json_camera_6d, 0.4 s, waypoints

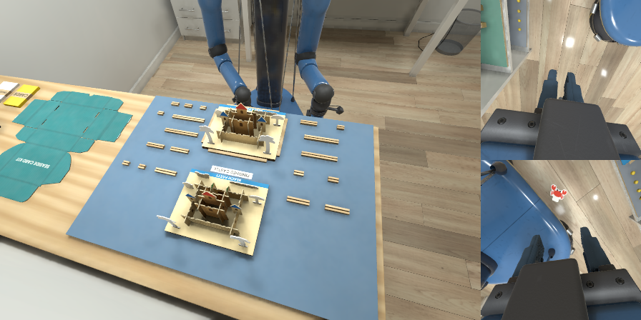R 33 -196 1256, 10 52 85, -68 65 -33, 58. L 345 -143 1060, 9 53 84, 27 -83 49, 15. Base. Camera 1421, -9 -52 -85
{"right": {"position": [0.033, -0.196, 1.256], "rotation": [0.723, 0.548, -0.421, -0.684, 0.652, -0.327], "gripper": 0.058}, "left": {"position": [0.345, -0.143, 1.060], "rotation": [-0.958, -0.184, 0.221, 0.272, -0.830, 0.488], "gripper": 0.015}, "base": [0.000, 0.000, 0.000]}

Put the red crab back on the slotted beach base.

{"right": {"position": [0.062, -0.133, 1.338], "rotation": [0.326, 0.784, -0.528, -0.940, 0.326, -0.097], "gripper": 0.058}, "left": {"position": [0.345, -0.143, 1.060], "rotation": [-0.958, -0.184, 0.221, 0.272, -0.830, 0.487], "gripper": 0.015}, "base": [0.000, 0.000, 0.000]}
